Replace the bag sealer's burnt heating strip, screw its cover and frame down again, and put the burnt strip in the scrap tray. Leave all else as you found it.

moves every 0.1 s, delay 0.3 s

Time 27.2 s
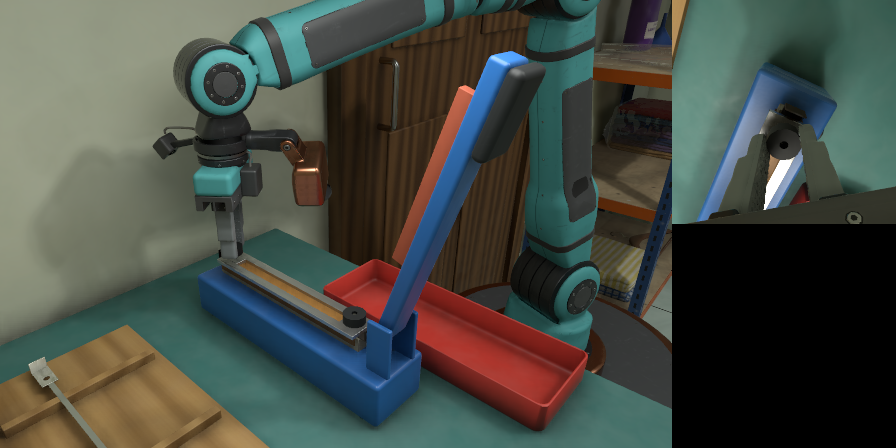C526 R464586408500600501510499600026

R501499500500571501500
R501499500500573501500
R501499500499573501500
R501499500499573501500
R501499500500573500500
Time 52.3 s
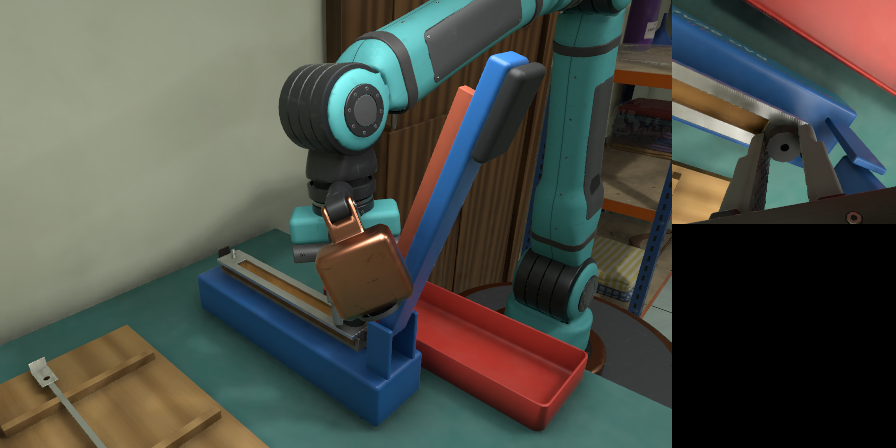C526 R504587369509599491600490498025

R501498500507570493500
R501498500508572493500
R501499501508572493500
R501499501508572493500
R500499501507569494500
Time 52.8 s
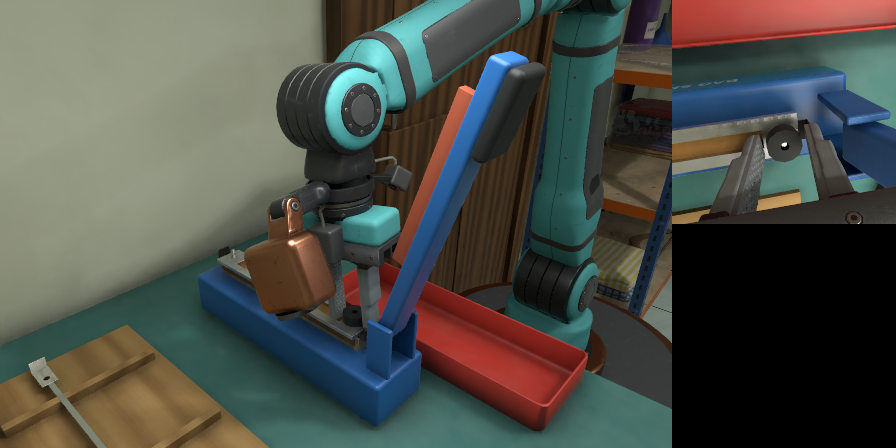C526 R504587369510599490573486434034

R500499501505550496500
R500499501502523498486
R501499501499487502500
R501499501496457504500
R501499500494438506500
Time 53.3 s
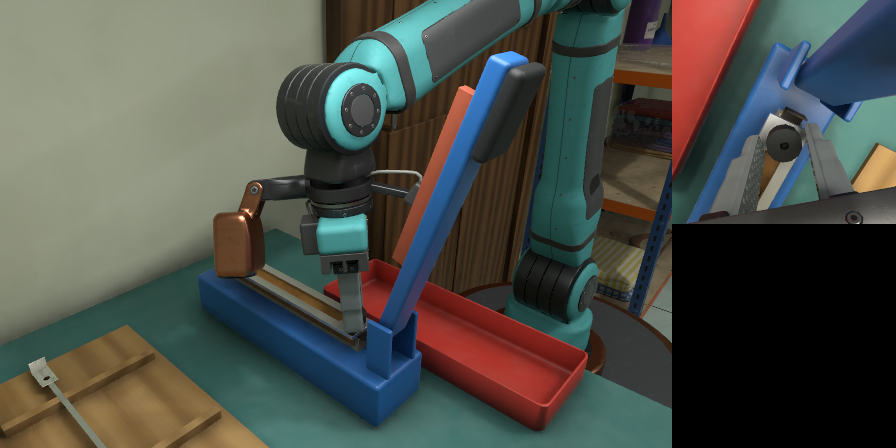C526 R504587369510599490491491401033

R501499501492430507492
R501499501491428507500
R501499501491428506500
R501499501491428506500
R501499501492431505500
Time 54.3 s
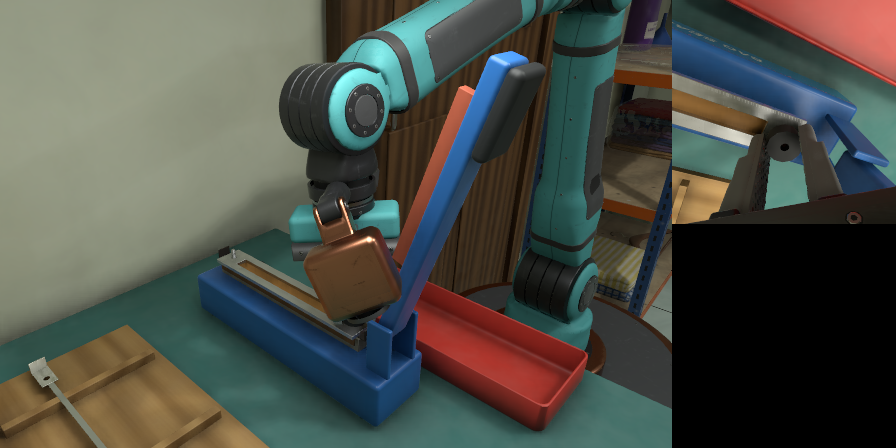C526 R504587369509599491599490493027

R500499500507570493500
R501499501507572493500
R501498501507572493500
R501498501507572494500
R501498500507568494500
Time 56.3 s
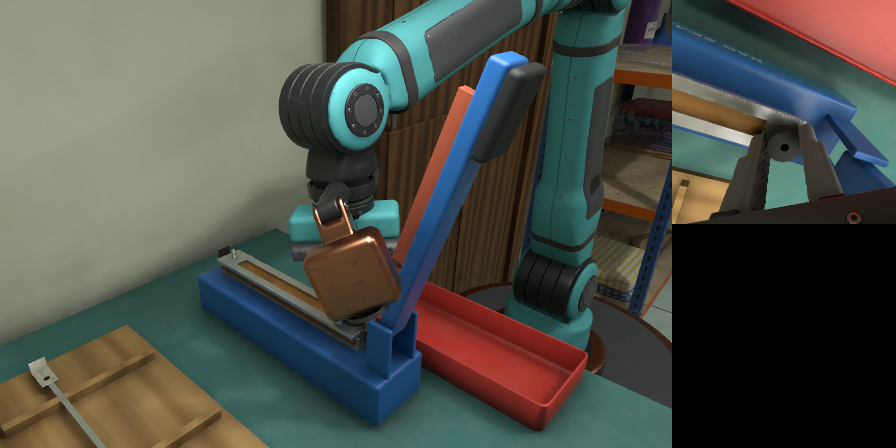C526 R504587369509599491599490493025

R501499500507570493500
R501499501507572493500
R501499501507572493500
R501498501508572494500
R501498500507568494500
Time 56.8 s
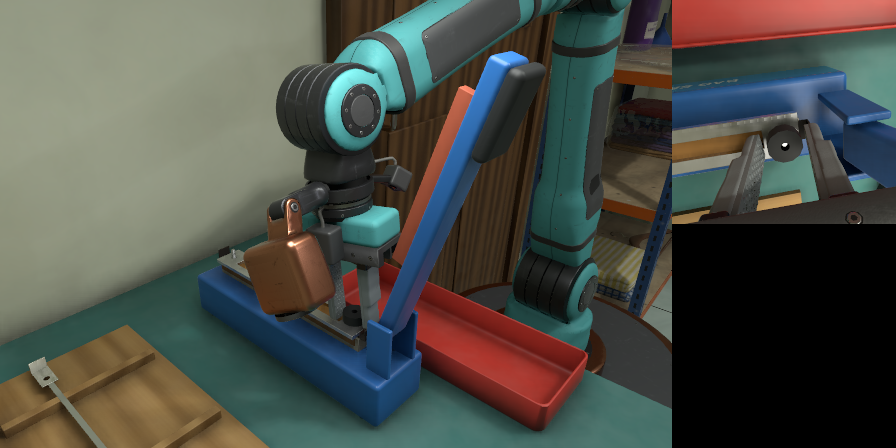C526 R504587369510599491580486441034

R501499500505549496500
R500499501502524498486
R500499501499487501500
R500499501496457504500
R501499501494438506500
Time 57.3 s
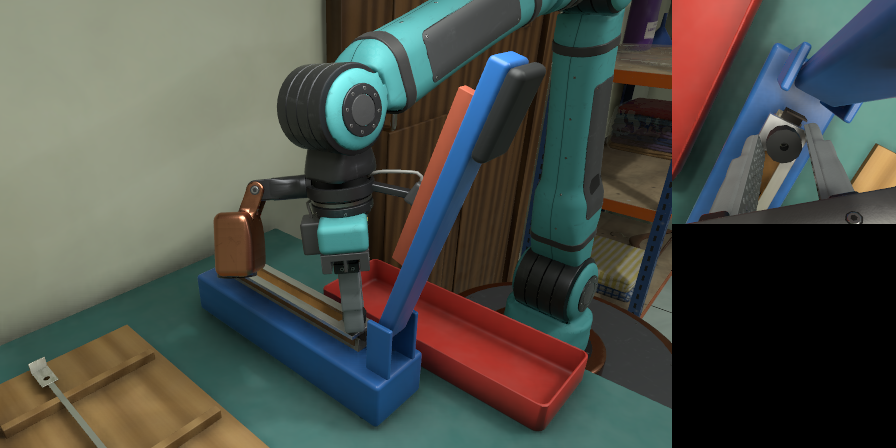C526 R504587369510599490491491401034

R501499501492430507492
R501499501491428507500
R501499501491428506500
R501499501491428506500
R501499501492432505500
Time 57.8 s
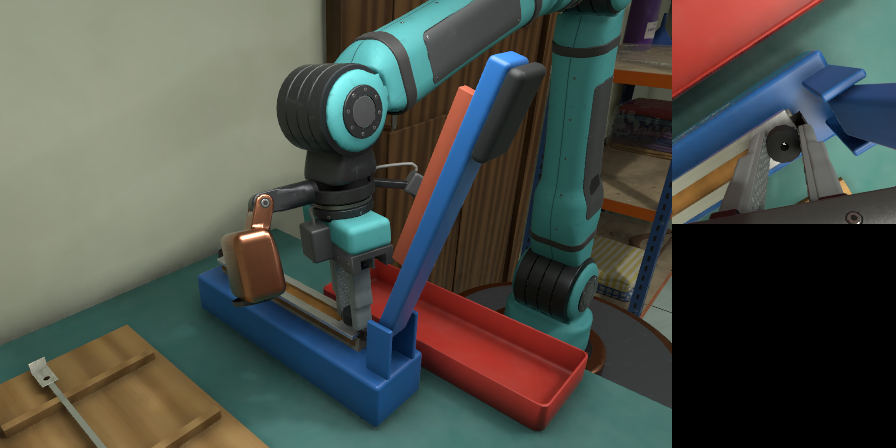C526 R504587369510599492554488417025

R501499501494451503500
R501499501496473501500
hold
hold
hold
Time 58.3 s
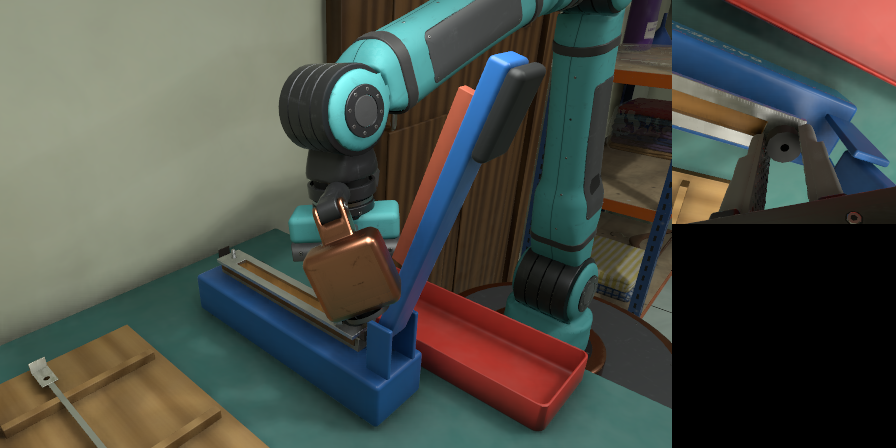C526 R504587369509599491599490493025

R500499501500500499504
R500499501501512498510
R500499501503534496509
R501499501505555495500
R501498501507567494500
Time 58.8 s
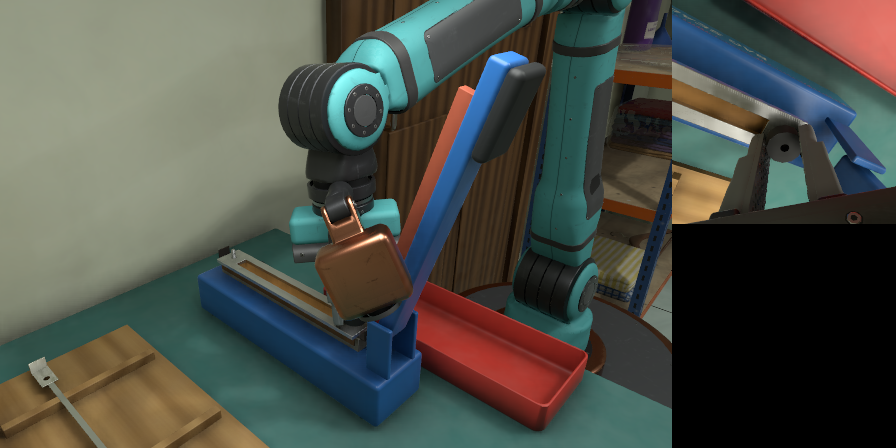C526 R504587369510599491599490498025

R501498500507571493500
R501499500507572493500
R501499500507572493500
R501499501508572493500
R501498501507560494500
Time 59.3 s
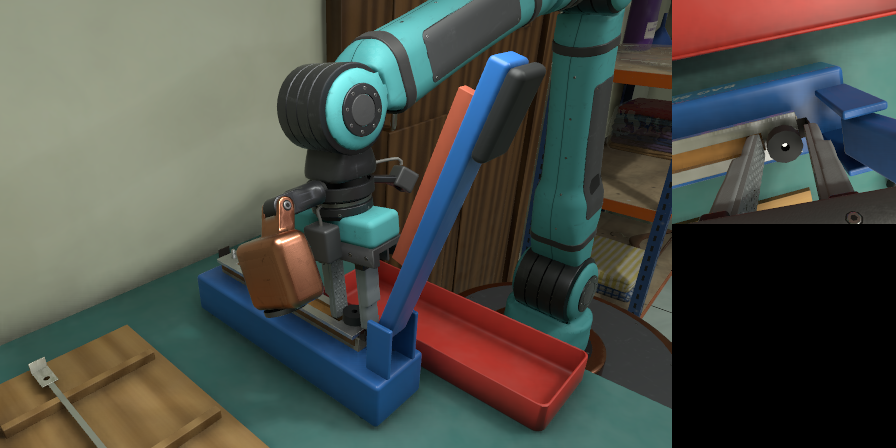C526 R504587369510599490566486426034

R500499501504538497500
R500499501501505500486
R501499501497471503500
R501499500495446505500
R501499501493433506500
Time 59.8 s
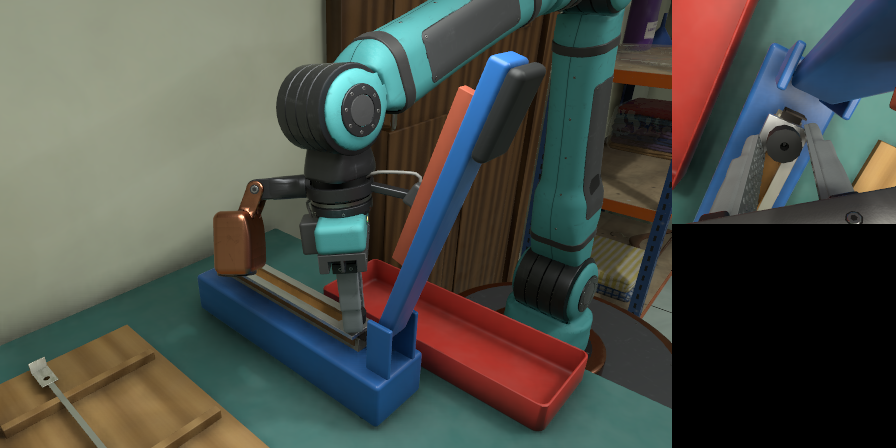C526 R504587369510599490489492401034

R501499501492429507500
R501499501491428507492
R501499501491428506500
R501499501491427506500
R501499501493440504500
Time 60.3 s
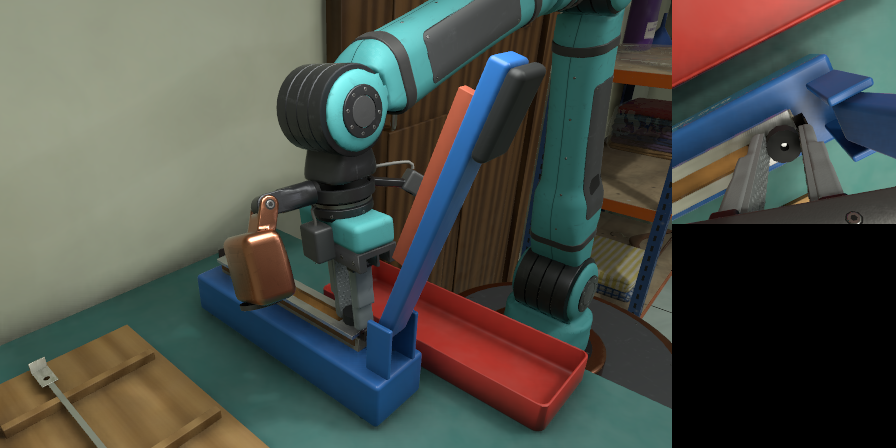C526 R504587369510599492562488423025

R501499501495462502500
R500499501499495499510
R500499501502529497509
R500499501505554494500
R501499500507567493500
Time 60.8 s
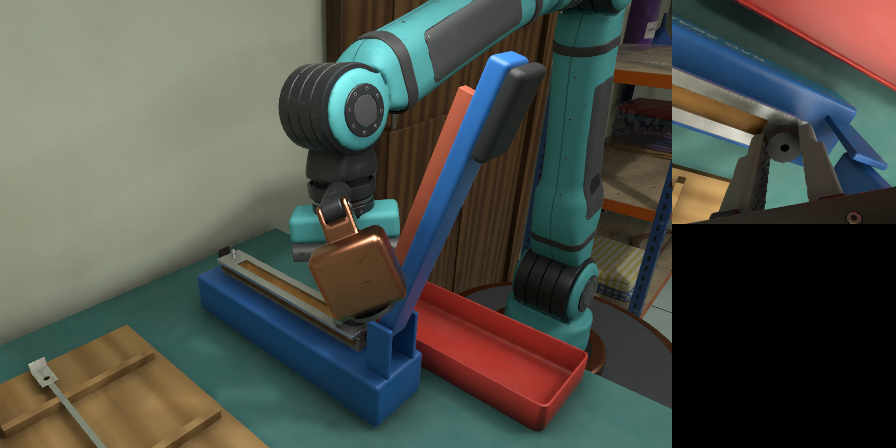C526 R504587369509599491599490495025

R501499500507571493500
R501499500507572493500
R501498501507572494500
R501498501508572493500
R501499501507560495500
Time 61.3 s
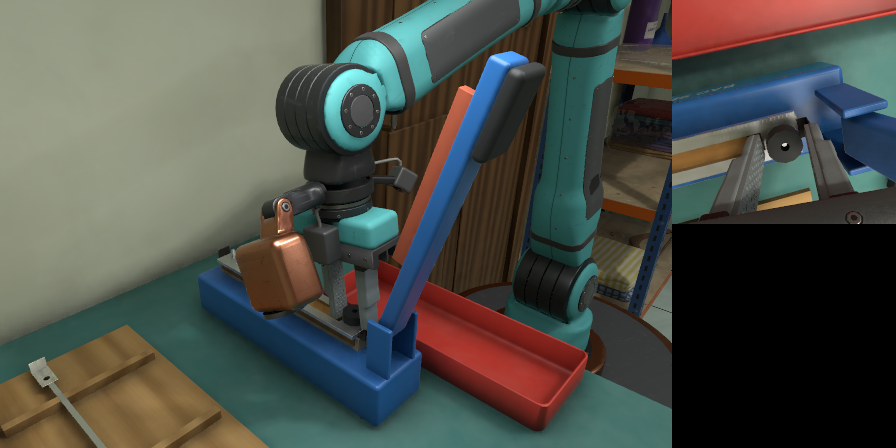C526 R504587369510599491566486426034

R500499501504538497500
R501499501501505500486
R501499501497471503500
R501499501495446505500
R500499501493433506500
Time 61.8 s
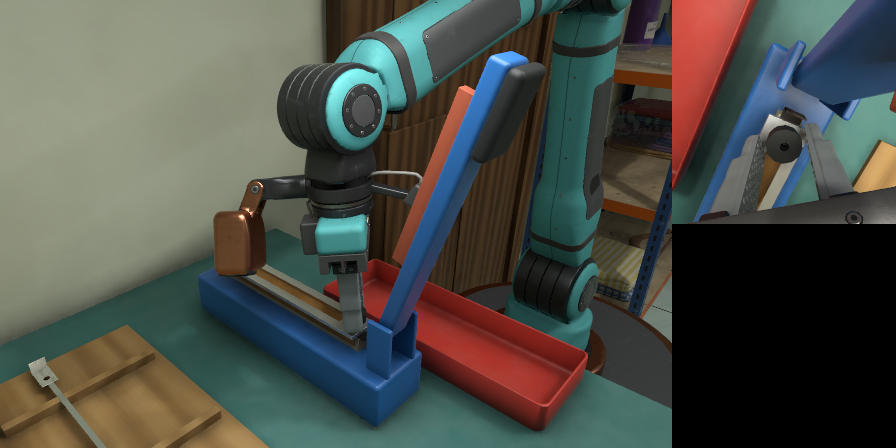C526 R504587369510599491491492401034

R500499501492428507492
R500499501491428506500
R501499500491428506500
R501499500491428506500
R501499501492440505500
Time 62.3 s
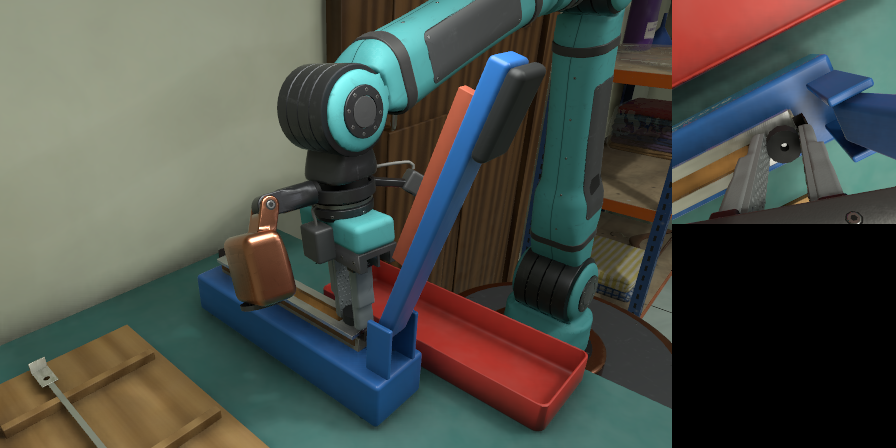C526 R504587369510599492563488423025

R501499501495462502500
R500499501499495499510
R500499501503529496509
R500499501505553494500
R501499501506566493500
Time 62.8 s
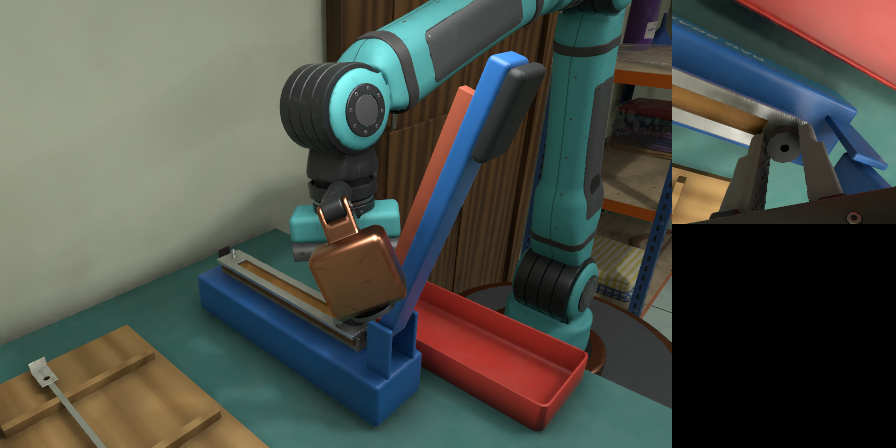C526 R504587369509599491599490495025

R501499501507571493500
R501499501507572493500
R501499500508573493500
R501499500508572494500
R501498500507560495500
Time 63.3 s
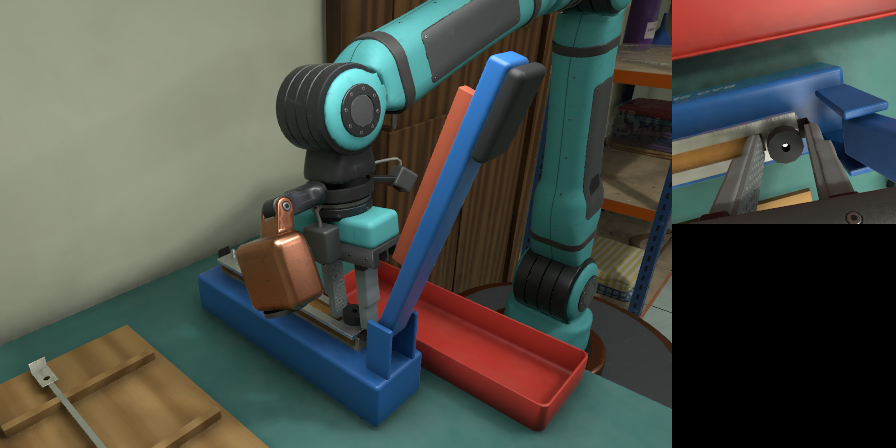C526 R504587369510599490573486434034

R501498501504538497500
R500498501500505500486
R500499501497471503500
R500499501495446505500
R501499501493433506500
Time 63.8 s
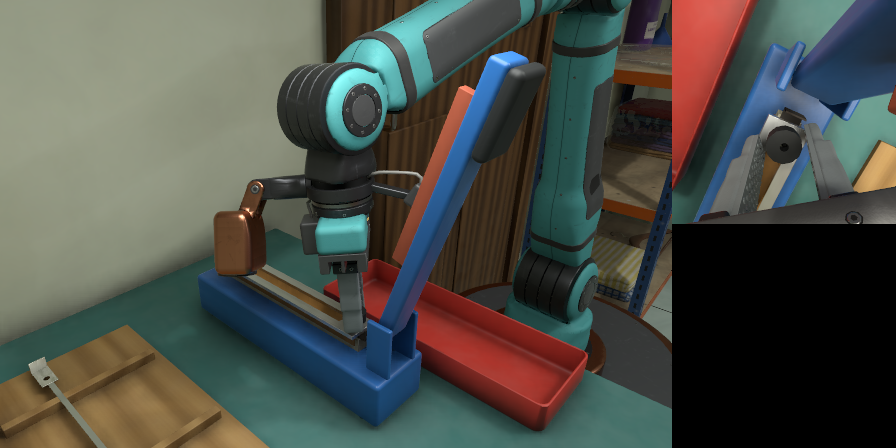C526 R504587369510599491489492401033

R501499501492429507492
R501499501491428507500
R501499501491428506500
R501499501491427505500
R501499501493440504500
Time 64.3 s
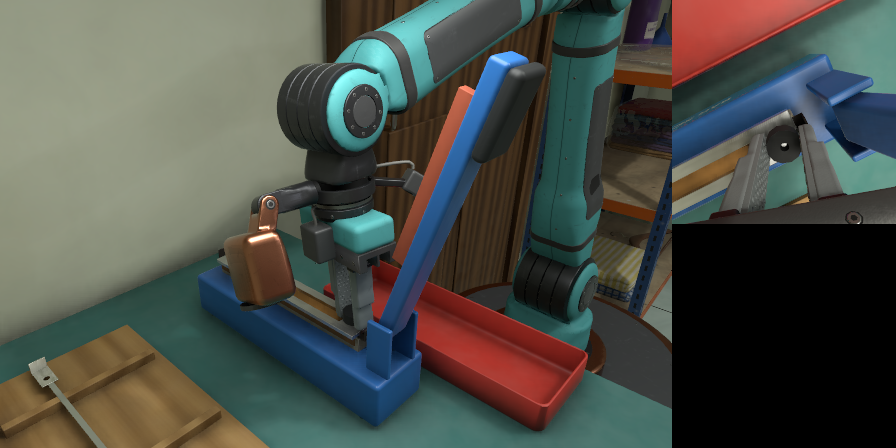C526 R504587369510599492554488417025

R501499501495462502500
hold
hold
R500499501499499499504
hold
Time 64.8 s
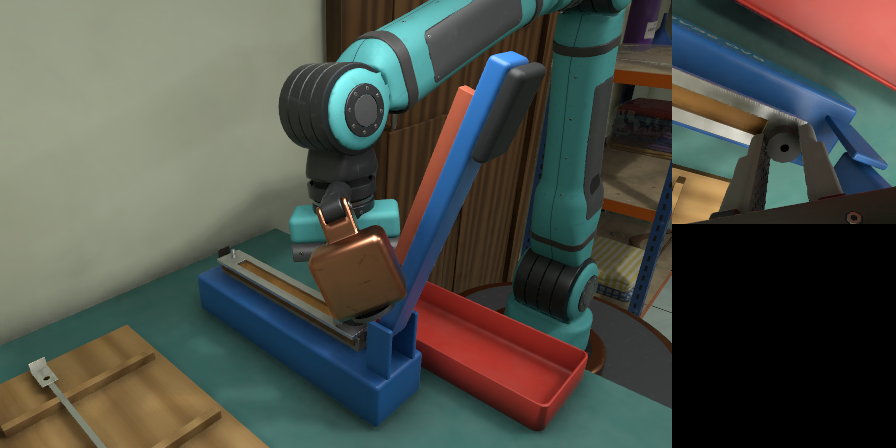C526 R504587369509599491599490495025

hold
hold
R501499501502523497510
R501499501505546495509
R501499501507564494500
R501499500507570493500
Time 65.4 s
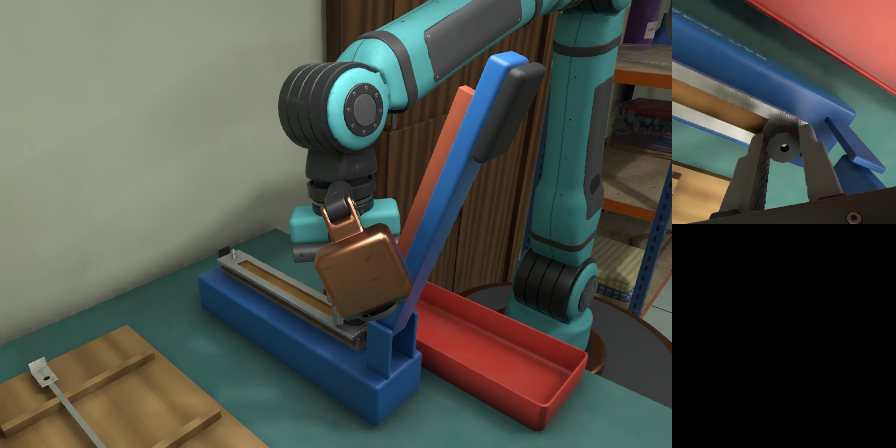C526 R504587369510599490599490497034

R501499500507572493500
R500499501507572493500
R500499501508572493500
R500499501507568494500
R501498500505549496500
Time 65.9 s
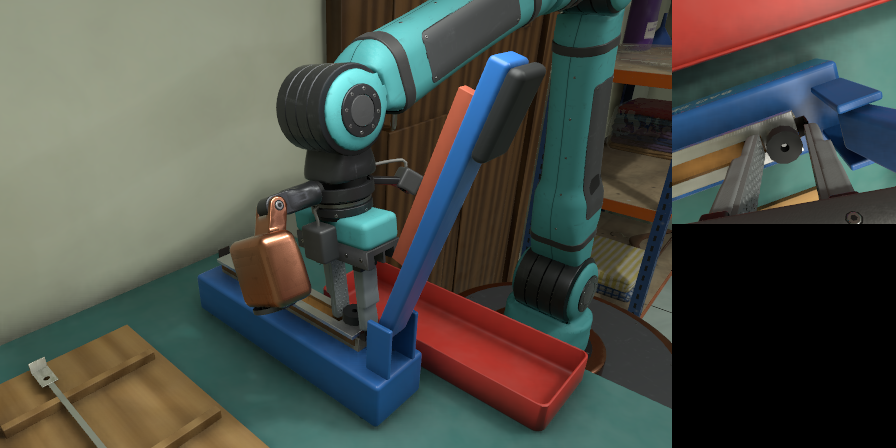C526 R504587369510599490557486419034

R501498500503523498486
R501498500499487502500
R501499501496458504500
R501499501493438506500
R500499501492430507500
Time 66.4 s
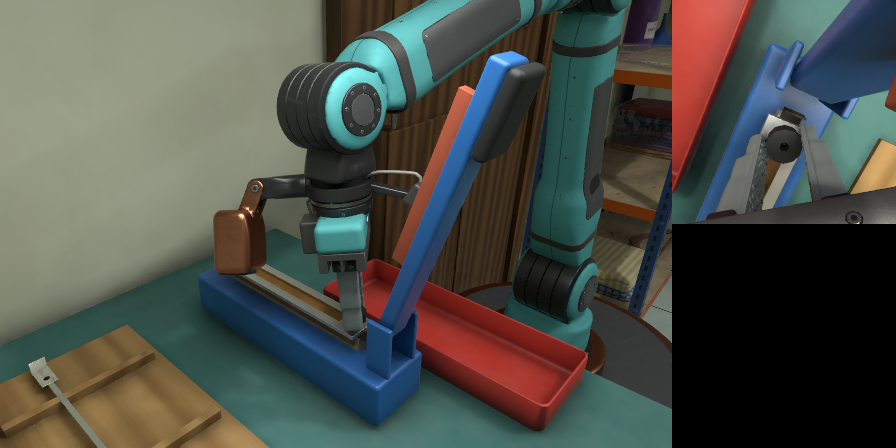C526 R504587369510599490490492401026

R500499501491428507492
R500499501491428507500
R501499501491428506500
R501499501492431505500
R501499501494451504500
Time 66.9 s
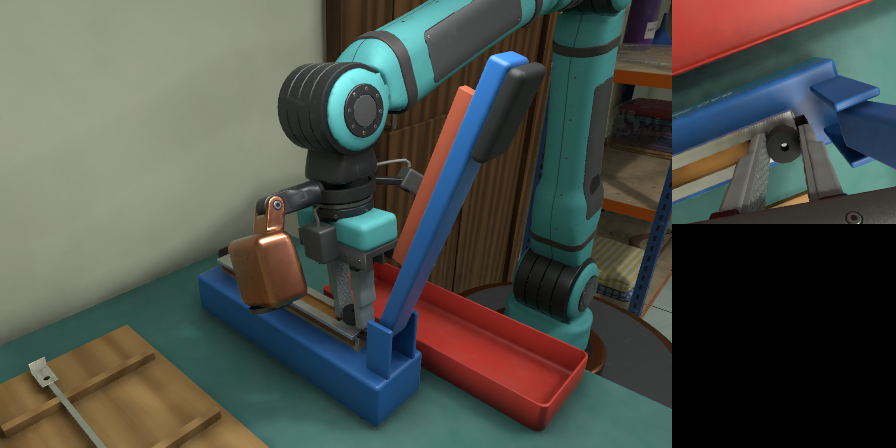C526 R504587369510599492563488423025

R501499501497477501510
R500499501501513498509
R500499501504542495500
R500499500506562494500
R501499500507570493500
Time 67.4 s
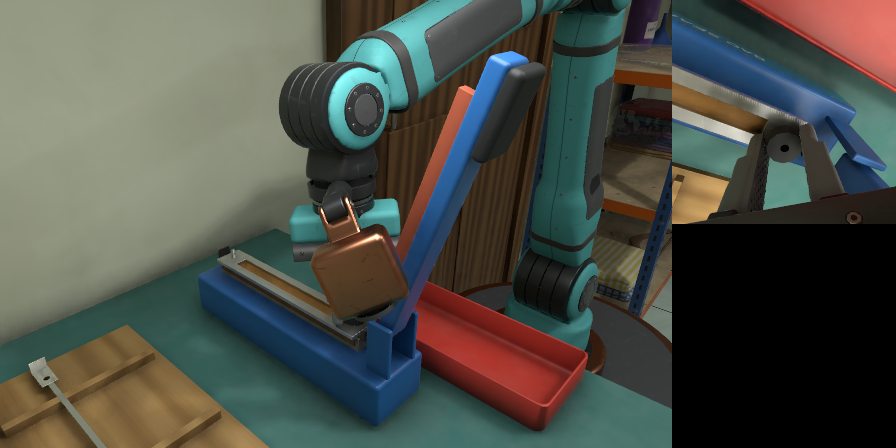C526 R504587369510599491599490494035

R501499501507572493500
R501499501507572493500
R501499501508572493500
R501499500507568494500
R501499500506549496500
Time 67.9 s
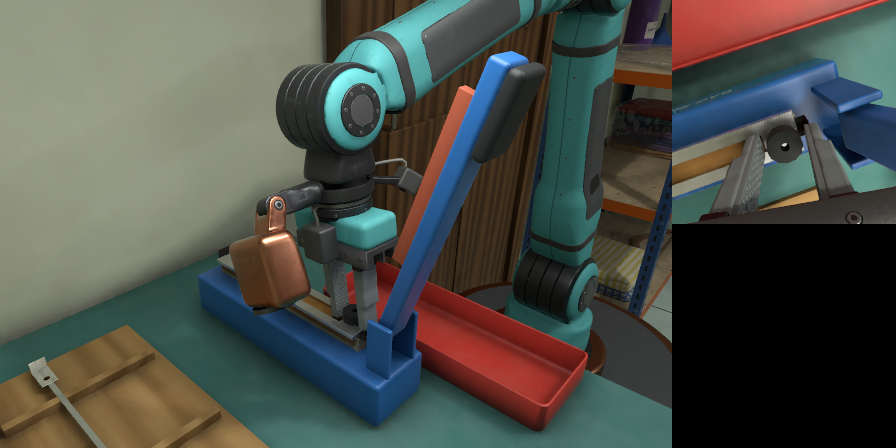C526 R504587369510599490566486426034

R501499501503523498486
R500498501499487501500
R500499501495458504500
R500499501493438506500
R500499501492430507500
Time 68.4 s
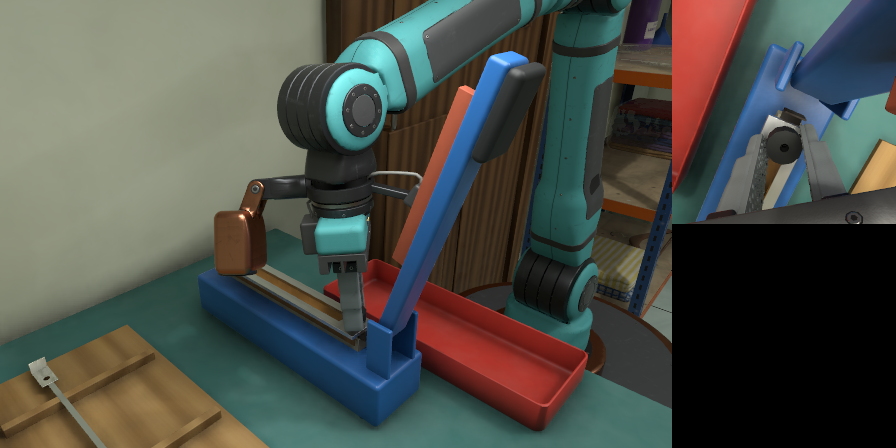C526 R504587369510599491490492401025

R501499501492428507492
R501499501491428507500
R501499501491428506500
R501499501491432505500
R500499501494451503500
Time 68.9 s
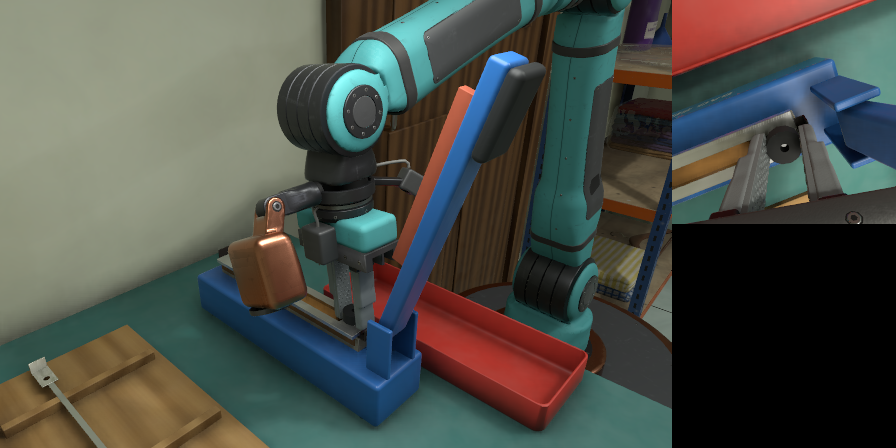C526 R504587369510599492570488430025

R500499501497476501510
R500499501501513498509
R501499501504542496500
R501498501506562494500
R501498501507570493500
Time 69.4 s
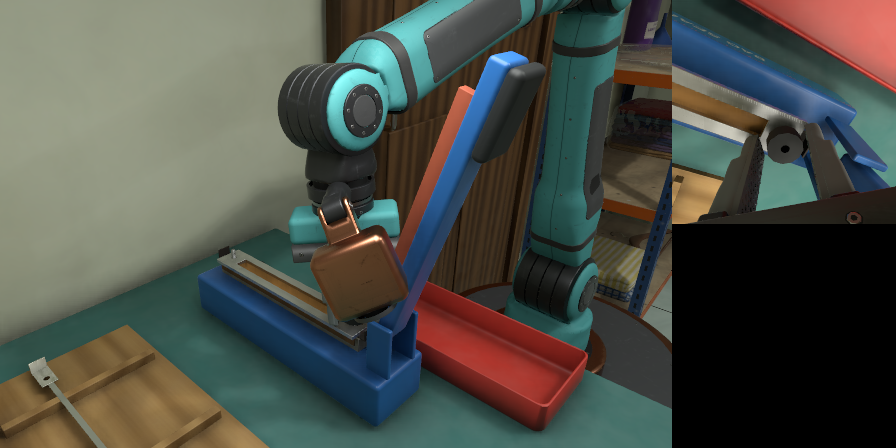C526 R504587369510599491599490494035

R501499501507572493500
R501499500507572493500
R501499500508572494500
R500499500507569494500
R500499501505549496500
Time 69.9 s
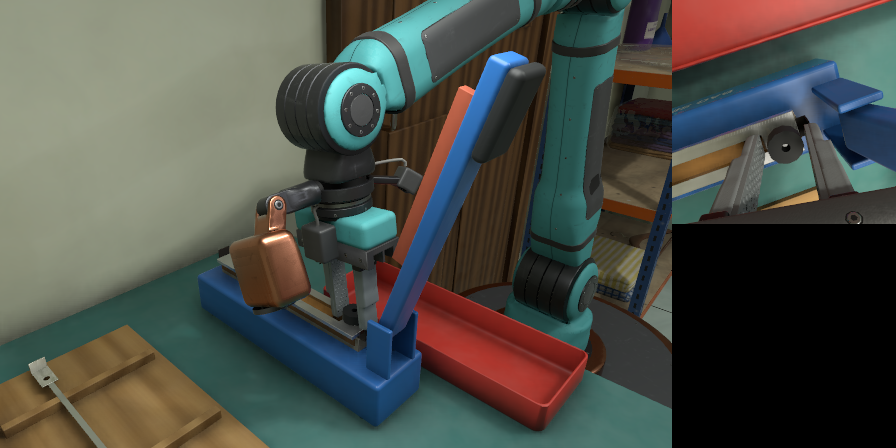C526 R504587369511599490558486419034

R500499501502523498486
R501498501499487501500
R501499500496458504500
R501499501494438506500
R501499501492430507500
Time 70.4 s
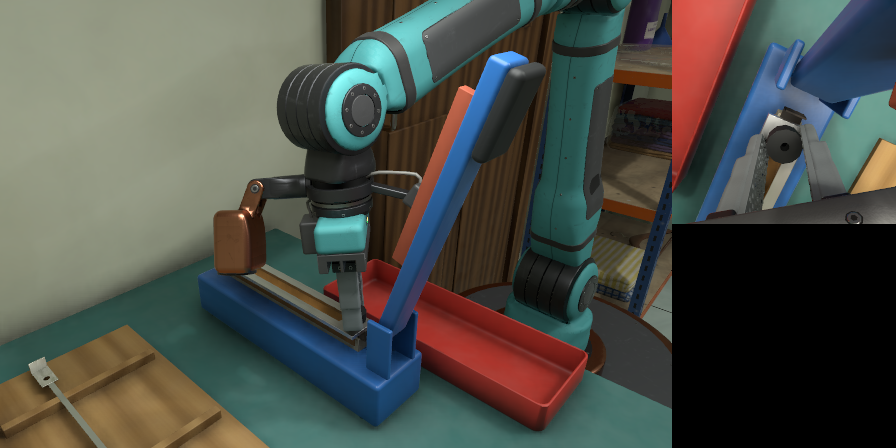C526 R504587369510599490490491401028

R501499501491428507492
R501499501491427506500
R501499501491427506500
R501499501492431505500
R501499501494451504500
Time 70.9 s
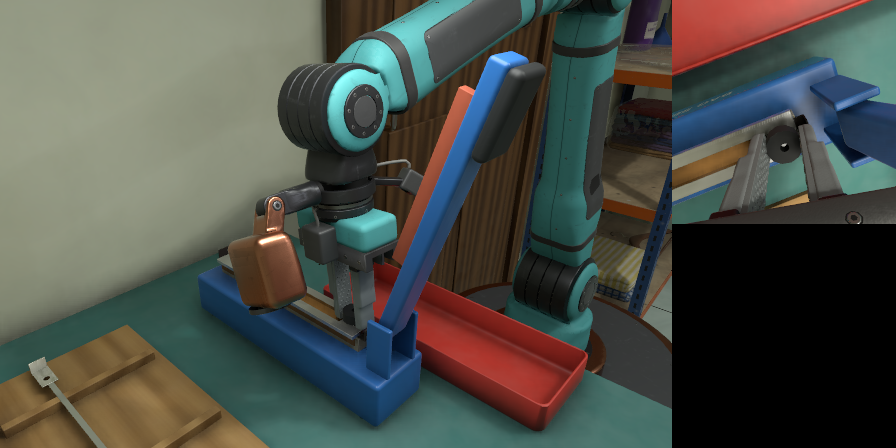C526 R504587369509599492570487430025

hold
R500499501498490500500
hold
R500499501500499499504
hold
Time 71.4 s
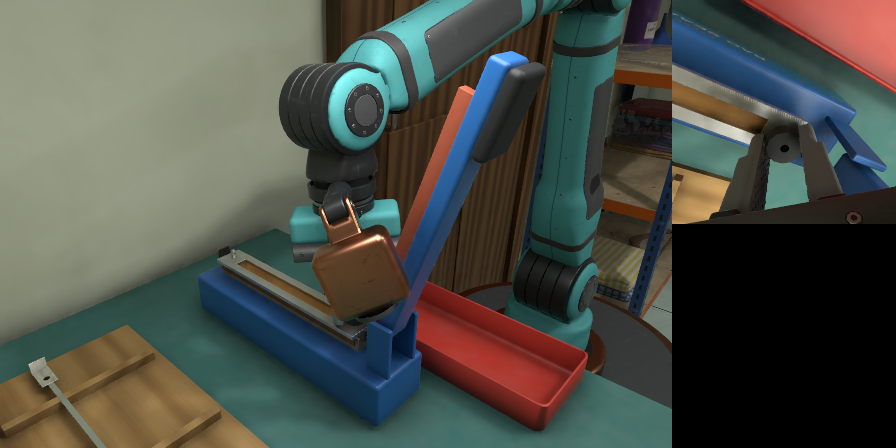C526 R504587369509599491599490496025

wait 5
R500499501500500500500
hold
hold
hold
R500499501502523498510
R500499501504545496509
R500499501506563494500
R501499501507569493500
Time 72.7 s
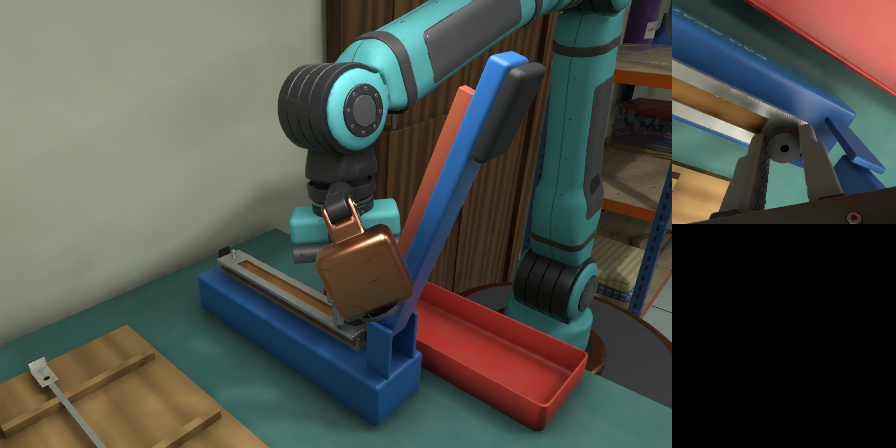C526 R504587369510599491599490498025

R501499501507571493500
R501499501507572493500
R501498501507572493500
R501498501507570494500
R501498500506552495500
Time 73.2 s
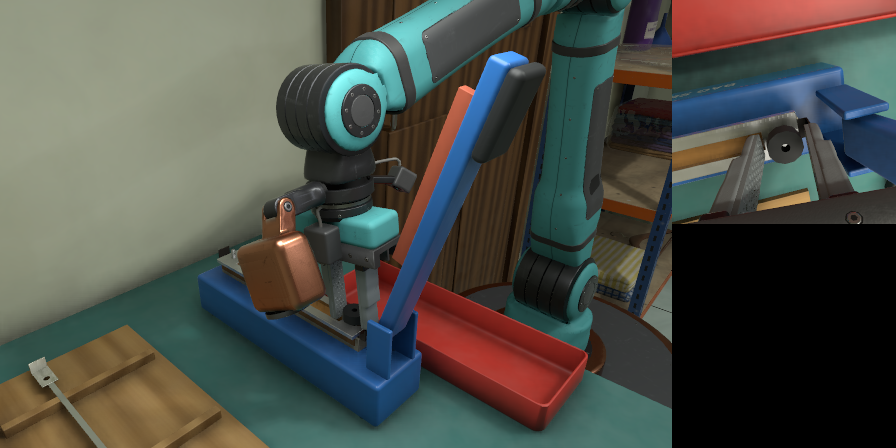C526 R504587369510599491567486427034

R501499500503527498486
R500499500499490501500
R500499501496459504500
R500499501494439506500
R500499501492431507492
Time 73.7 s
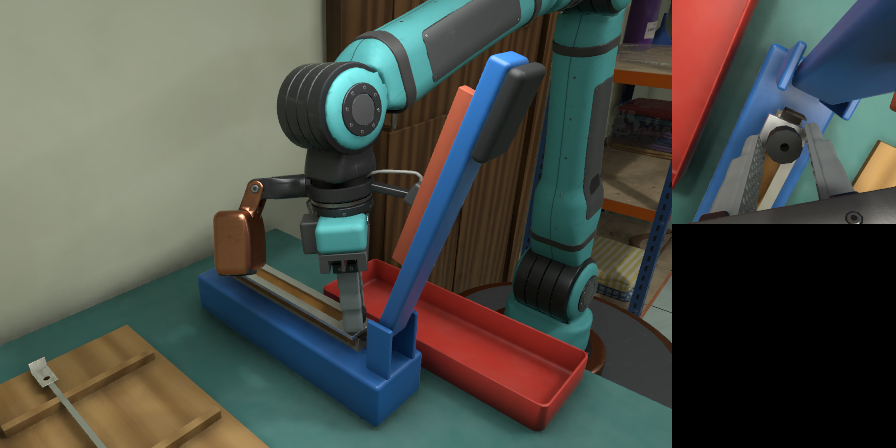C526 R504587369510599490491491401034

R501499501491428507500
R501499501491428506500
R501499501491428506500
R501499501492430505500
R501499501493448504500
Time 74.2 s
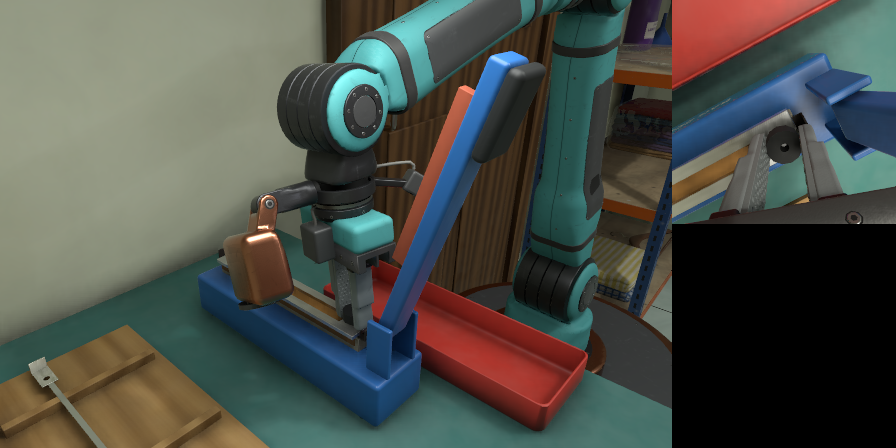C526 R504587369510599492561488422025

R500499501496473501510
R500499501500507499509
R500499500504534496500
R501499501505552495500
R501499501506560494500
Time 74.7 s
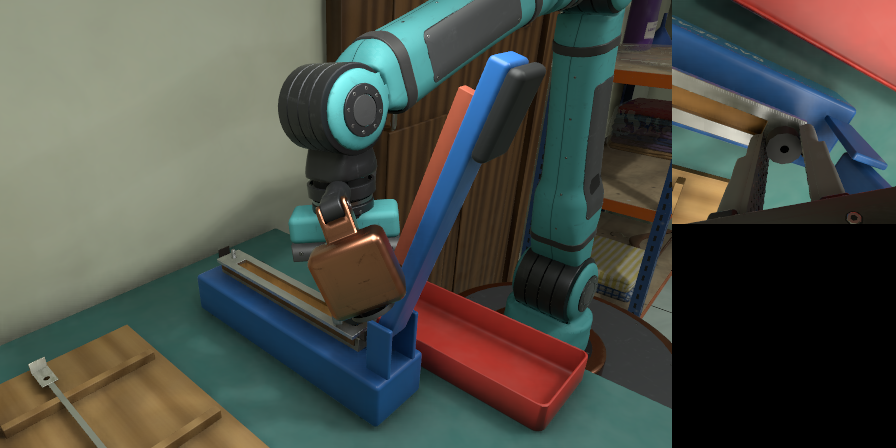C526 R504587369510599490599490495035

R501499501506562495500
R501499501506560495500
R501499500505544496500
R500498500502523498486
R500499500499489501500
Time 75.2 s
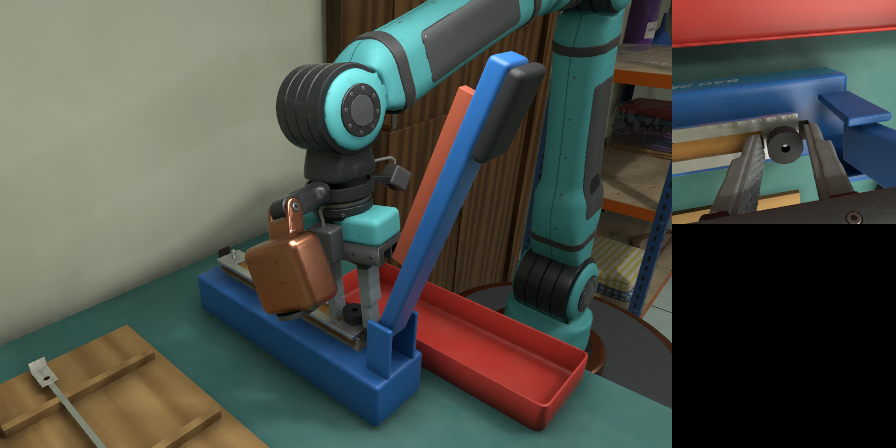C526 R504587369510599490581486442034

R500499501496459504500
R501499501494439506500
R501499501493433507500
R500497501495449505490
R500496501
